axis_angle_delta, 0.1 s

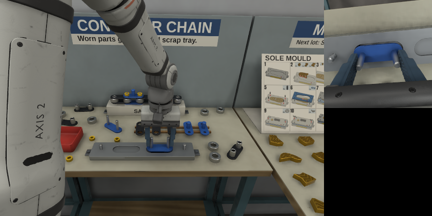R 424 -184 47, 0 0 -100, -2 100 0, 63. Camera -73 -183 457, 87 -1 -50, 0 -100 2

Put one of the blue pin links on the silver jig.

position: 0.0 0.0 -0.7; gripper: 6.0
